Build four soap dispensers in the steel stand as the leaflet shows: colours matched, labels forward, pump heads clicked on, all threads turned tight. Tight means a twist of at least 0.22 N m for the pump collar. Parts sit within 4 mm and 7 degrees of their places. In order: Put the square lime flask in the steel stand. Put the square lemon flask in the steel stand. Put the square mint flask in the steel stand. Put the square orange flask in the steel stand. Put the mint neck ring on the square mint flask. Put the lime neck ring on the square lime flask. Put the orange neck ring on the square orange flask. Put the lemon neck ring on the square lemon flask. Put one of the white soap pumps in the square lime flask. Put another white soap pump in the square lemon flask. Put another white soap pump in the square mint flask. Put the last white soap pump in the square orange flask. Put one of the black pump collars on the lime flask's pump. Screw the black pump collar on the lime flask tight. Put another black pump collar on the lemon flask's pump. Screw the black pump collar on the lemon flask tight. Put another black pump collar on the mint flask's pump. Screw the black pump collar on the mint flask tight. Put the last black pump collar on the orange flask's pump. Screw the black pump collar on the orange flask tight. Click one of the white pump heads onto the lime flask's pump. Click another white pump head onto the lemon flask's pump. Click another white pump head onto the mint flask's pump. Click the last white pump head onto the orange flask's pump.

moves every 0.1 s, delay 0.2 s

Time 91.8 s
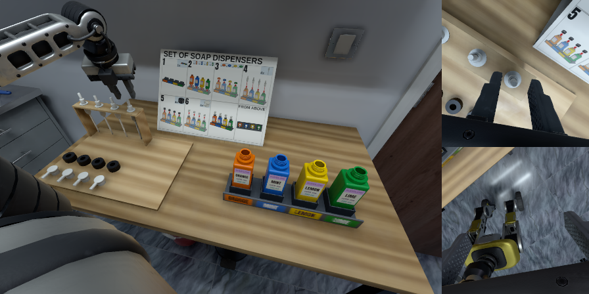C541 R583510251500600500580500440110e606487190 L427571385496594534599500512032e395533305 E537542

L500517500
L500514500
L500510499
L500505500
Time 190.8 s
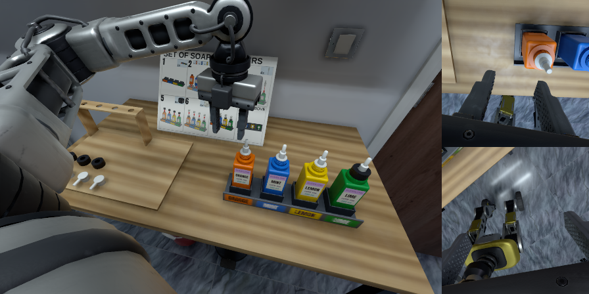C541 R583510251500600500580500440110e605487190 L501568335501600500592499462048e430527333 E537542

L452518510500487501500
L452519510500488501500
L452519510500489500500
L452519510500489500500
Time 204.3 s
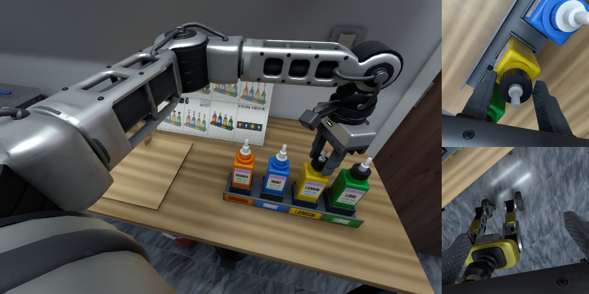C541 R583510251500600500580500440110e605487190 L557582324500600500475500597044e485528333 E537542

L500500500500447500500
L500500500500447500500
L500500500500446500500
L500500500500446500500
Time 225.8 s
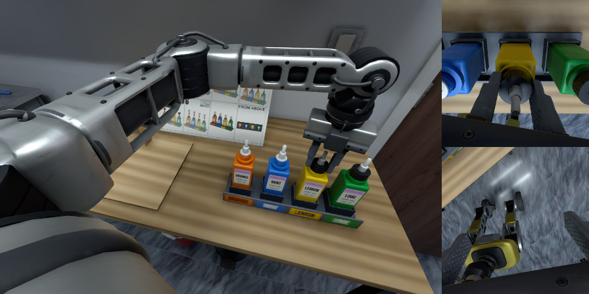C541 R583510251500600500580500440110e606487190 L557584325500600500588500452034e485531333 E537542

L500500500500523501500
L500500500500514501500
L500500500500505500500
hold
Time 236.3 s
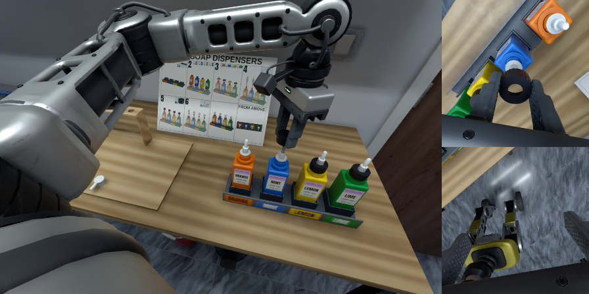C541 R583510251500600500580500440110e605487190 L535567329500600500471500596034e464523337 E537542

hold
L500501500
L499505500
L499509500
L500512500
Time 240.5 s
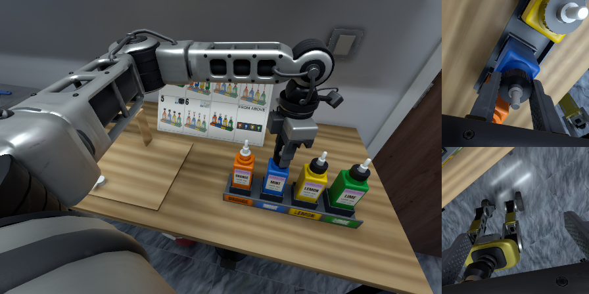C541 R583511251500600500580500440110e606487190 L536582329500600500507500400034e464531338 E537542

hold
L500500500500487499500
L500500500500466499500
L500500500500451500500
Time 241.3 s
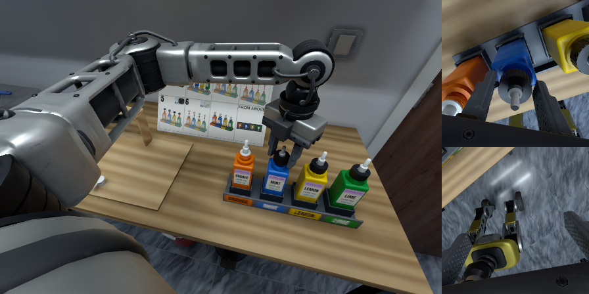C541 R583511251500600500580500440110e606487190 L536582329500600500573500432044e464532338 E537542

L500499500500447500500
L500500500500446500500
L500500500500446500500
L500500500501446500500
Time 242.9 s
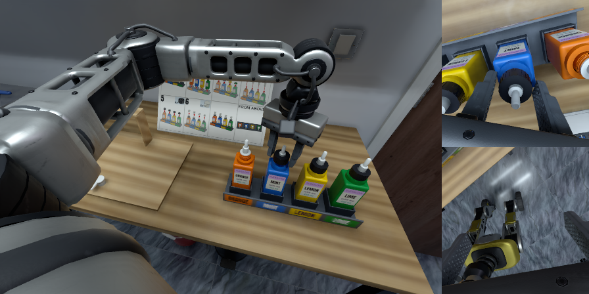C541 R583510251500600500580500440110e605487190 L536582329500600500417500556044e464529338 E537542

L500500500501446500500e499497500
L500499500500446500500
L500499500500446500500
L500500500500446500500
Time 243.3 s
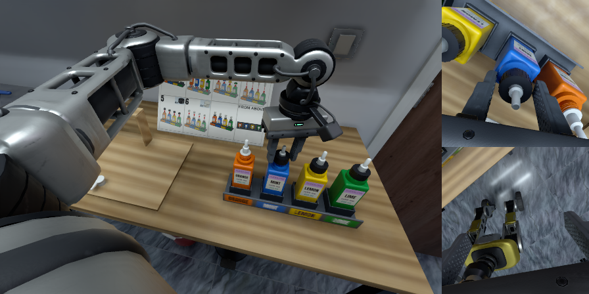C541 R583510251500600500580500440110e605487190 L536582329500600500403500478044e464529338 E537542

L500500500500447500500
L500500500500459500500
L500500500500480500500
hold
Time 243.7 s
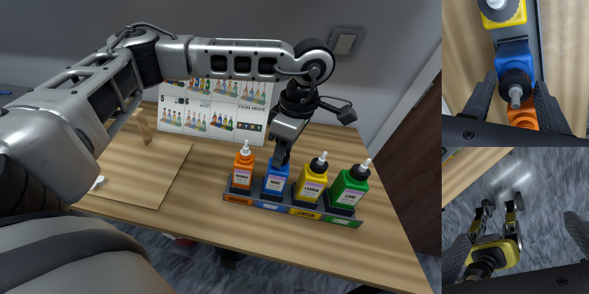C541 R583510251500600500580500440110e605487190 L536582329500600500441500419044e464529338 E537542

hold
L500500500500501500483
hold
hold
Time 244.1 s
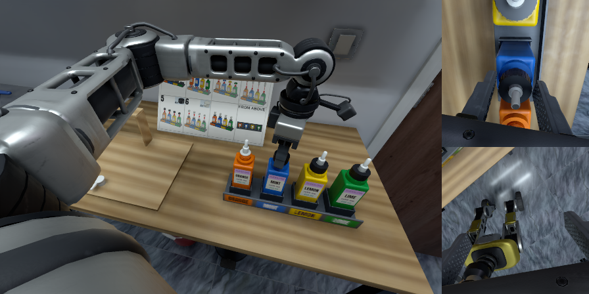C541 R583510251500600500580500440110e605487190 L536582329500600500457500410044e464529338 E537542

hold
L500500500500512500500e499497500
L500500500500534500500
L500500500500549500504
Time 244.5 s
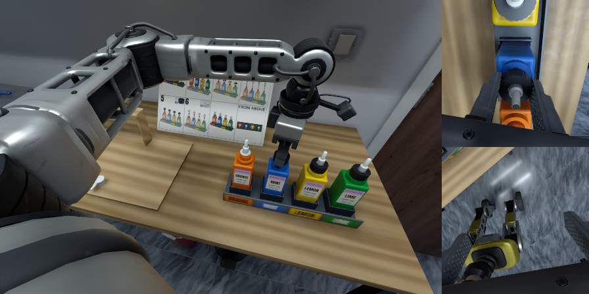C541 R583510251500600500580500440110e605487190 L536582329500600500454500411034e464529338 E537542

L500500500500553500500
L500500500500553500500
L500500500500554500500
L500500500500554500500
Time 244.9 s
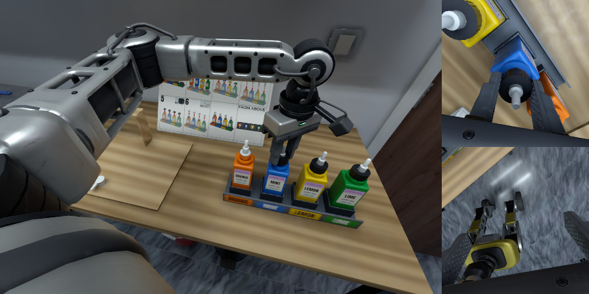C541 R583511251500600500580500440110e605487190 L536582329500600500411500455034e464529338 E537542

L500500500500554500500
L500500500500554500500e499499500
L500500500500554500500
L500500500500553500500
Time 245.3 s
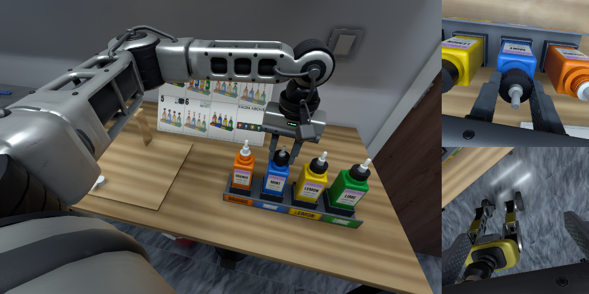C541 R583511251500600500580500440110e605487190 L536582329500600500406500535034e464530338 E537542

L500500500500553500500
L500500500499554500500
L500500500499554500500
L500500500500554500500
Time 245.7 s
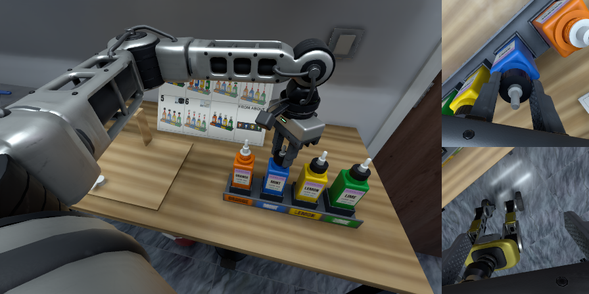C541 R583510251500600500580500440110e605487190 L536582329500600500471500596034e464530338 E537542

L500500500500554500500e499498500
L500500500500554500500
L500500500500553501500
L500500500500553501500
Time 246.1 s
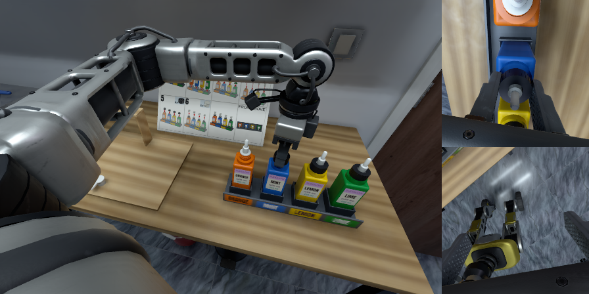C541 R583510251500600500580500440110e605487190 L536582329500600500551500586034e464530338 E537542

L500501500500554500500
L500501500500554500500
L500500500500554501500
L500500500500554501500
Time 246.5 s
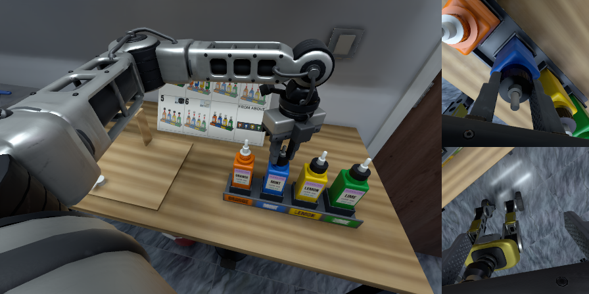C541 R583510251500600500580500440110e605487190 L536582329500600500598499522034e464531338 E537542

L500500500500554500500e499498500
L499500500500554500500
L500500500500553500500
L500501500500553501500
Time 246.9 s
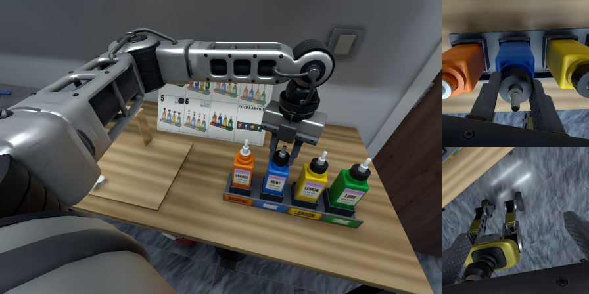C541 R583510251500600500580500440110e605487190 L536582329500600500588500452034e464531338 E537542

L500501500500554501500
L500500500500542500500
L500500501500520500500
hold
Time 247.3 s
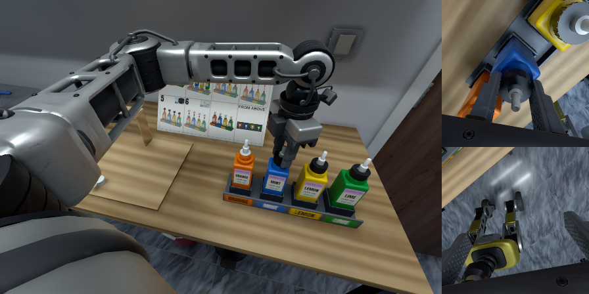C541 R583510251500600500580500440110e605487190 L536582329500600500517500401034e464531338 E537542

L500500500
hold
L500500500501500500510
hold
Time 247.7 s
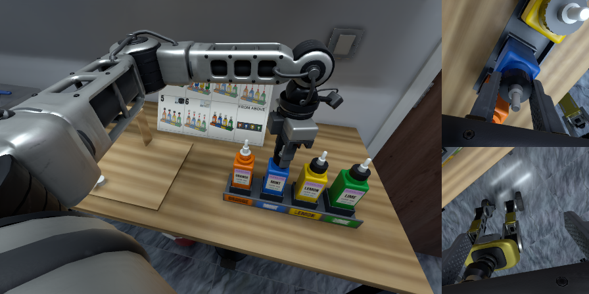C541 R583510251500600500580500440110e605487190 L536582329500600500507500400034e464532338 E537542

hold
hold
L500500500500488500500
L500500500500466500500
L500500500500451500500e499498500
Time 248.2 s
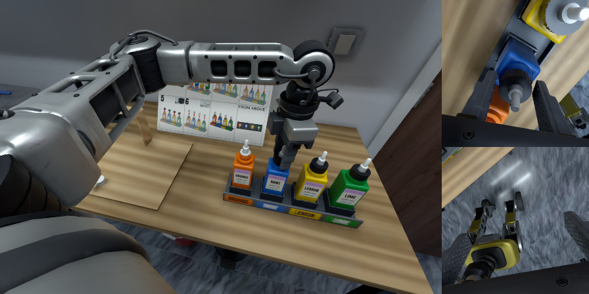C541 R583510251500600500580500440110e605487190 L536582329500600501507500400044e464532338 E537542

L500500500500447500500
L500500500500446500500
L500500500500446500500
L500500500500446500500
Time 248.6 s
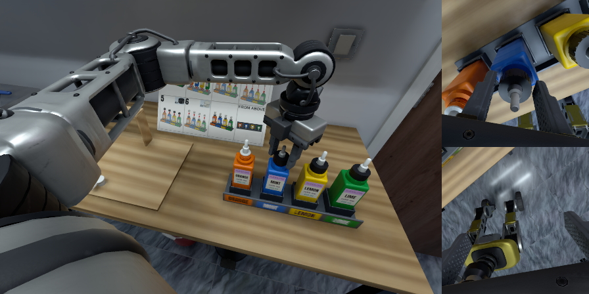C541 R583510251500600500580500440110e605487190 L536582329500600500566500425044e464531338 E537542

L500500500500446499500e498497500
L500500500501446499500
L500500500500446500500
L500500500500447500500
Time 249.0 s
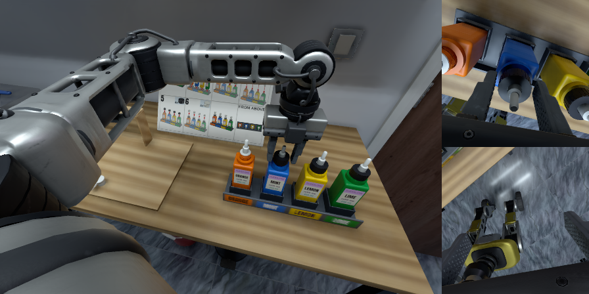C541 R583510251500600500580500440110e605487190 L536582329500600500600500498044e464531338 E537542

L500500500500447500500
L500500500500446500500
L500500500500446500500
L500500500500447500500e499497500
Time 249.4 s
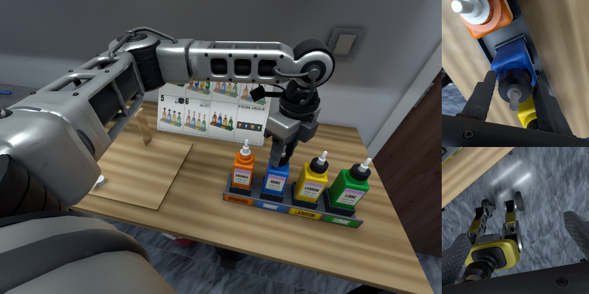C541 R583510251500600500580500440110e605487190 L536582329500600500570500572044e464530338 E537542

L500500500500446500500
L500500500501446500500
L500500500501446500500
L500500500500447500500
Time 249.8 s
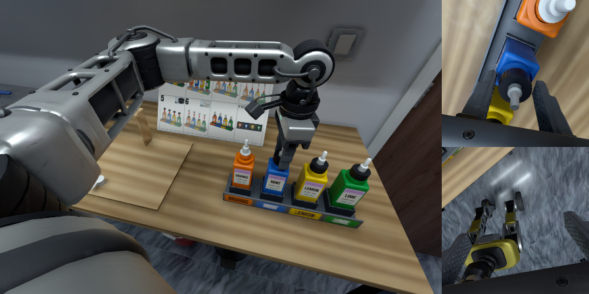C541 R583510251500600500580500440110e605487190 L536582329500600500495500600044e464530338 E537542

L500500500500447500500
L500500500500446500500e499497500
L500500500500446500500
L499500500500446500500
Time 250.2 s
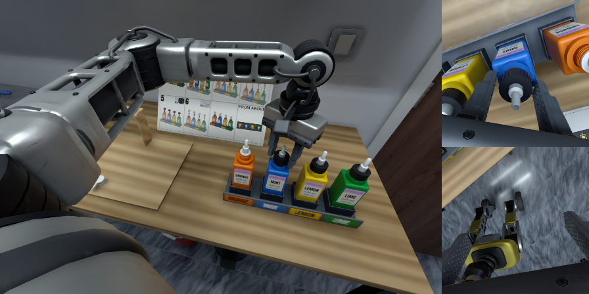C541 R583510251500600500580500440110e605487190 L536582329500600500423500564044e464530338 E537542

L499500500500446500500
L500500500501447500500
L501500500501447500500
L500500500500446500500e499497500
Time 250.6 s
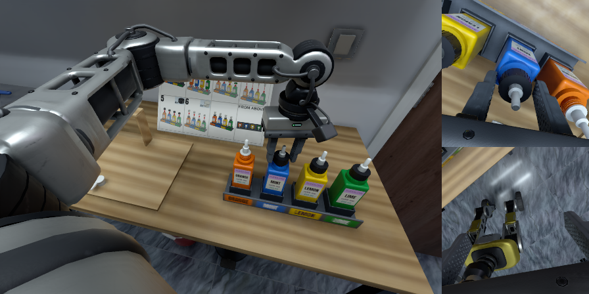C541 R583510251500600500580500440110e605487190 L535582329500600500401500487044e464529338 E537542

L500500500500446500500
L500500500500459500500
L500500500500480500500
hold
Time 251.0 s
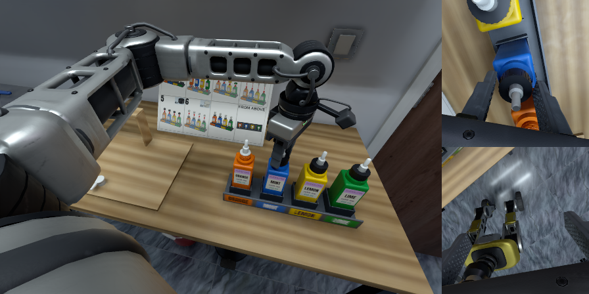C541 R583510251500600500580500440110e605487190 L536583329500600500442500419044e464529338 E537542

L500500500
L500500500500501500483
hold
hold
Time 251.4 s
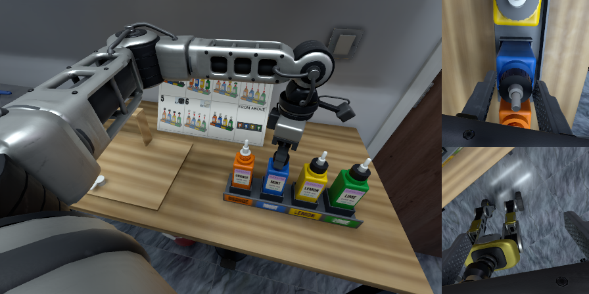C541 R583510251500600500580500440110e605487190 L536583329500600500457500409044e464529338 E537542

hold
L500500500500512500500
L500500500500534500500
L500500500500549500504
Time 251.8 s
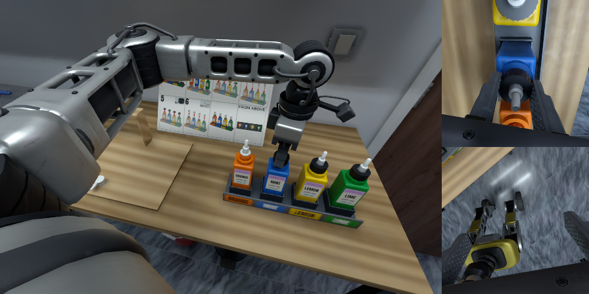C541 R583510251500600500580500440110e605487190 L536583329500600500457500410034e464529338 E537542

L500500500500553500500
L500500500499554500500
L500500500499554500500e499499500
L500500500500554500500
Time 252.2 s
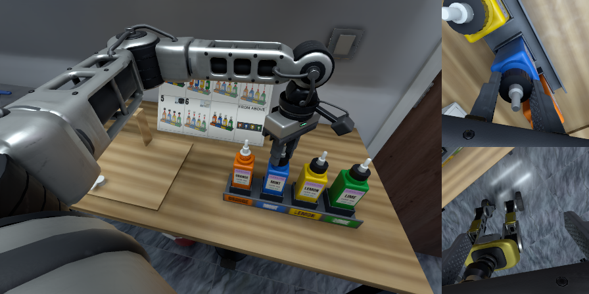C541 R583510251500600500580500440110e605487190 L536583329500600501411500454034e464530338 E537542

L500500499500554500500
L500500500500554500500
L500500500500554500500
L500500500500553501500
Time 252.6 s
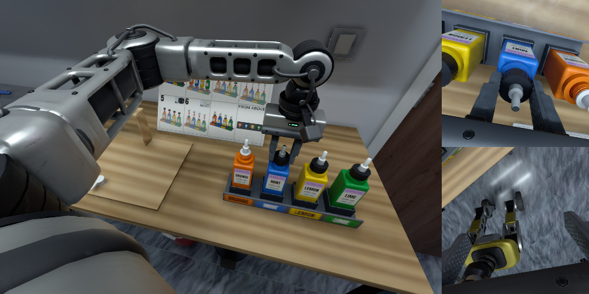C541 R583510251500600500580500440110e605487190 L536582329500600500406500534034e464529338 E537542

L500500500500553501500
L500500500500554500500
L499500500500554500500e499498500
L500500500500554500500
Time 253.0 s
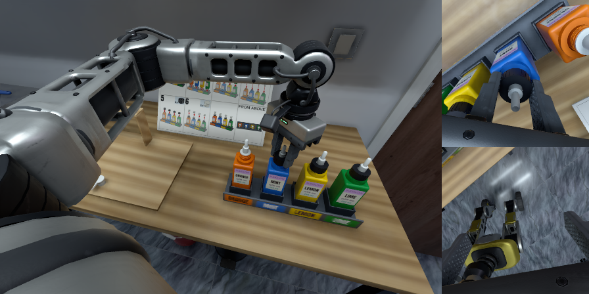C541 R583510251500600500580500440110e605487190 L536583329500600500461500592034e464530338 E537542

L500500500500554500500
L500500500500554500500
L500500500500554500500
L500500500500554500500
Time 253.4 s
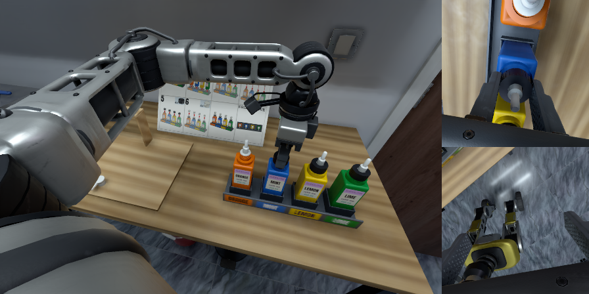C541 R583510251500600500580500440110e605487190 L536583329500600500541500591034e464531338 E537542

L500500500500553500500
L500500500500553500500
L500500500500554501500e500498500
L500500500500554501500
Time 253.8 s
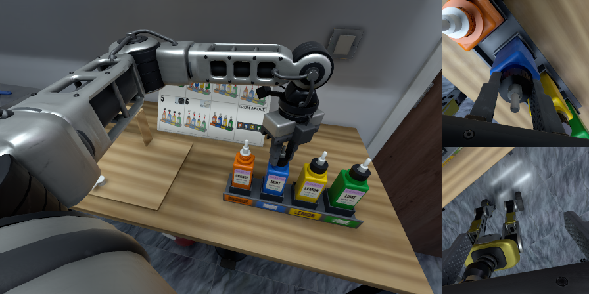C541 R583510251500600500580500440110e605487190 L536583329500600500591500541034e464531338 E537542

L500500500500554500500
L500501500500554500500
L500501500500554500500
L500500500500554501500
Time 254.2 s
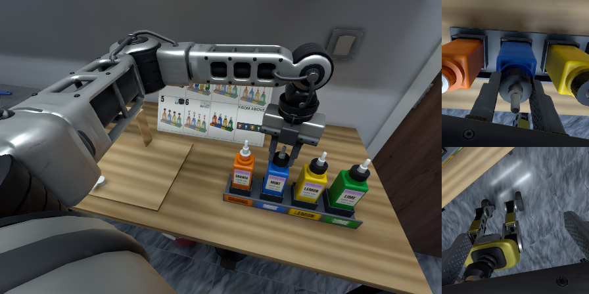C541 R583511251500600500580500440110e605487190 L536583329500600500592500462034e464532338 E537542

L500500500500554501500
L500500500500541500500
L500500500500519500500
L500500500500505500500
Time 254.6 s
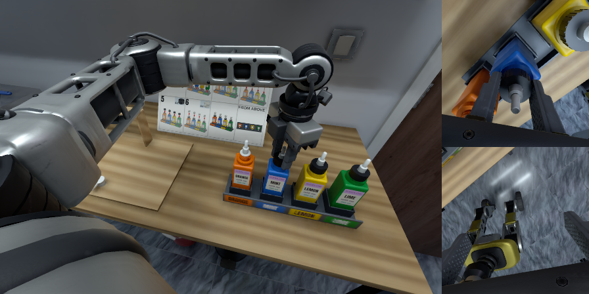C541 R583511251500600500580500440110e606487190 L536584329500600500524500403034e464532338 E537542

hold
hold
L500500500500500500510
hold
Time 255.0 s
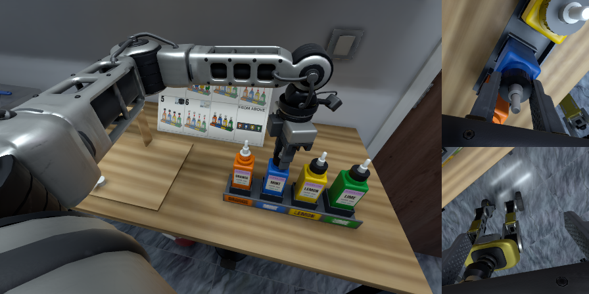C541 R583511251500600500580500440110e606487190 L536584329500600500507500400034e464532338 E537542

hold
hold
L500500500500488500500
L500500500500466500500e500496499
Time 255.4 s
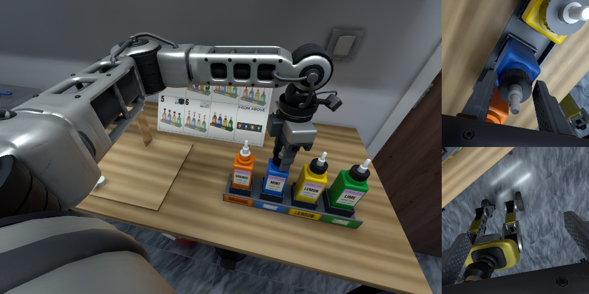C541 R583511251500600500580500440110e606487190 L536584329500600500507500400044e464532338 E537542

L500500500500451500500
L500500500500447500500
L500500500500447500500
L500500500500447500500
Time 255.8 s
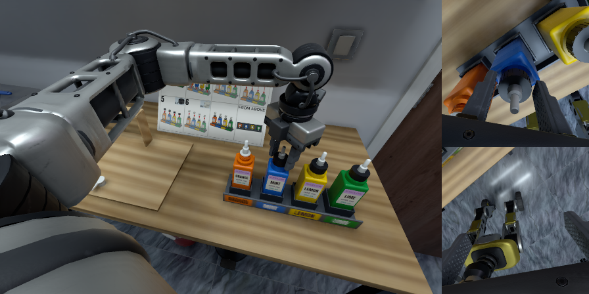C541 R583511251500600500580500440110e606487190 L536584329500600500558500419044e464531338 E537542

L500500500500447500500
L500500500500447500500
Re499500500 L500500500500446500500e500497500
L500500500501446500500
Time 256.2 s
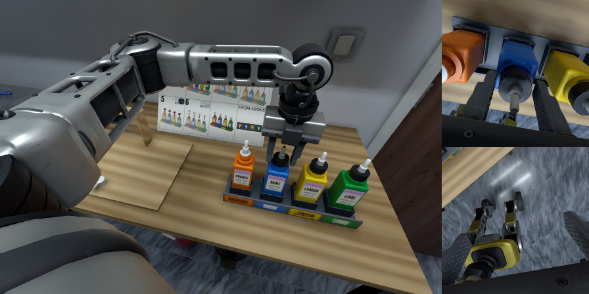C541 R583511251500600500580500440110e606487190 L536584329500600500599500486044e464532338 E537542

L500500500501447500500
L500500500500447500500
L500500501500447500500
L500500500500447500500
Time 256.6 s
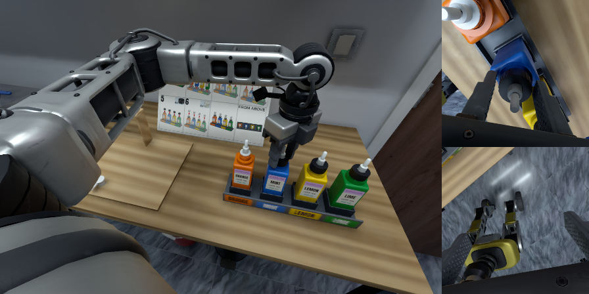C541 R583511251500600500580500440110e605487190 L536583329500600500578500563044e464531338 E537542

L500500500500447500500
L500500500501447500500e498495500
L500500500501446500500
L500499500500446500500
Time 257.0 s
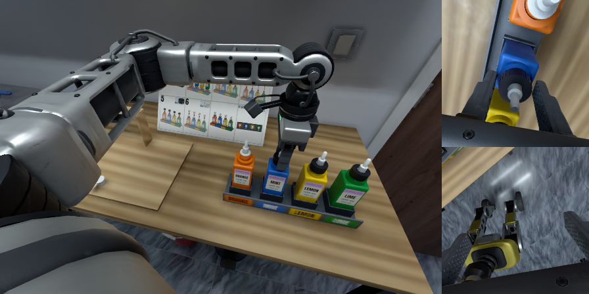C541 R583510251500600500580500440110e605487190 L536583329500600500507500600044e464531338 E537542

L500500500500447500500
L500501500500447500500
L500500500501447500500
L500500500501447500500
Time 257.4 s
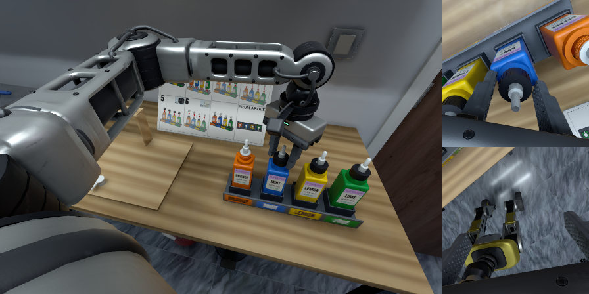C541 R583510251500600500580500440110e605487190 L536583329500600500432500573044e464530338 E537542

L500500500500447500500
L500500500500446500500
L500500500500446500500
L500500499500447500500e498495500
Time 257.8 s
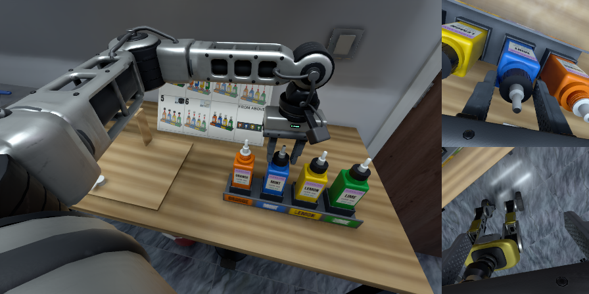C541 R583510251500600500580500440110e605487190 L536583329500600500400500501044e464530338 E537542

L500500500500459500500
L500500500501481500500
hold
L500500500500500500500
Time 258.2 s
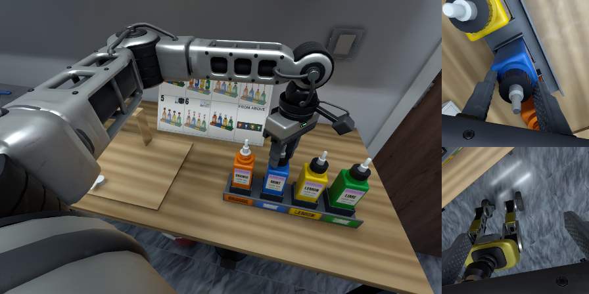C541 R583510251500600500580500440110e605487190 L536583329500600500420500441044e464529338 E537542

L500499500500500500483
hold
L500500500
hold
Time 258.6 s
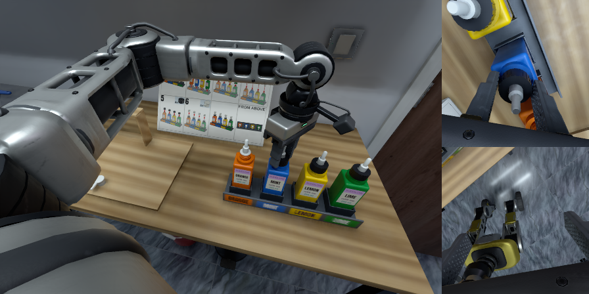C541 R583510251500600500580500440110e605487190 L536583329500600501422500437033e464529338 E537542

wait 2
L500500500499522500500
L500500500499544500500
L500500500500551500500
L500500500500552500500
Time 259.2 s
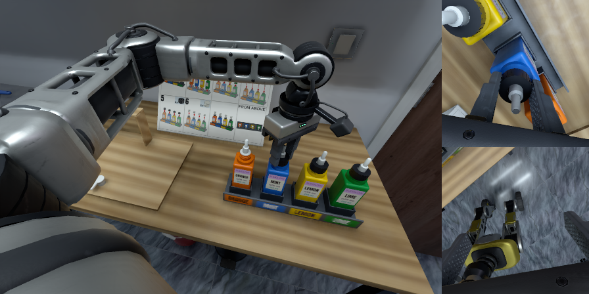C541 R583510251500600500580500440110e605487190 L536583329500600500410500457034e464529338 E537542

L500500500500552500500
L500501500500551500500
L500501500500551500500
L500500500500552500500
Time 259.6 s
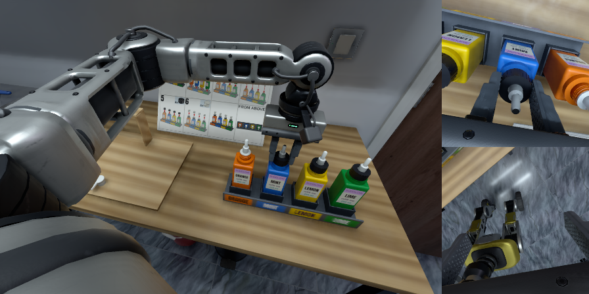C541 R583510251500600500580500440110e605487190 L536583329500600500406500534034e464530338 E537542

L500500500500552501500
L500500500500552501500
L499500500500552500500e499498500
L499501500500552500500
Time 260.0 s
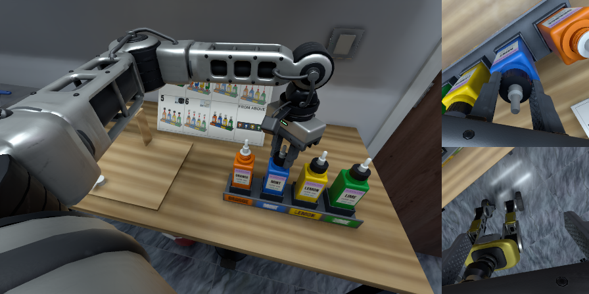C541 R583510251500600500580500440110e605487190 L536583329500600500458500591034e464531338 E537542

L500501501500552501500
L500500501500552501500
L500500500500551500500
L500500500500551500500
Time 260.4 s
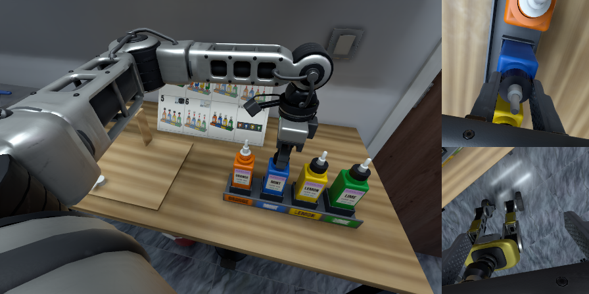C541 R583510251500600500580500440110e605487190 L536583329500600500536500593034e464531338 E537542

L500500500500552500500
L500501500500550500500
L500500500500540500500
L500500500500529500500e499497500
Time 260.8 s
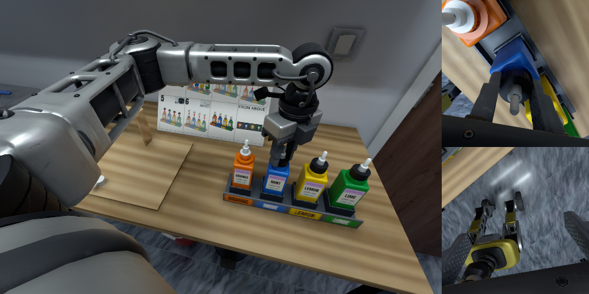C541 R583510251500600500580500440110e605487190 L536584329500600500591500541034e464532338 E537542

L500500500501524500500
L500500500501523500500
L500500501500522500500
L500500501500522500500
